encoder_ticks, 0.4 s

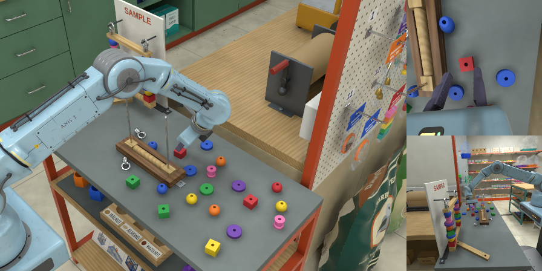R joints 7 63 -10 70 19 78 22, 673 -37 62, -8 49 -87, 99 17 0, 42. Torso joints 576. Camera -66 -765 963, 57 51 -65, 68 -73 2
2123,2765,1931,2846,2260,2939,2303,42,576

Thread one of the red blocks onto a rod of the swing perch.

2115,2798,1938,2855,2300,2885,2312,42,576
